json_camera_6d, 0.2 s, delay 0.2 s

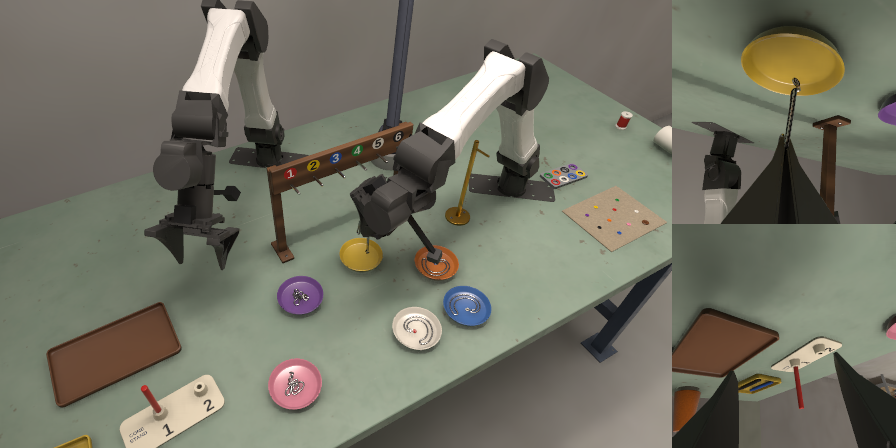R -240 65 870, -11 98 19, 99 13 -10, 75. L 59 17 950, -55 17 82, -63 56 -54, 1. Camera 789, 0 -69 -73
{"right": {"position": [-0.240, 0.065, 0.870], "rotation": [0.125, -0.178, 0.976, 0.986, 0.129, -0.103], "gripper": 0.075}, "left": {"position": [0.059, 0.017, 0.950], "rotation": [0.547, 0.813, 0.200, -0.631, 0.557, -0.540], "gripper": 0.001}}

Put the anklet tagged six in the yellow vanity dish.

{"right": {"position": [-0.240, 0.065, 0.870], "rotation": [0.124, -0.177, 0.976, 0.987, 0.128, -0.102], "gripper": 0.075}, "left": {"position": [0.056, 0.025, 0.956], "rotation": [0.550, 0.817, 0.173, -0.648, 0.548, -0.530], "gripper": 0.000}}
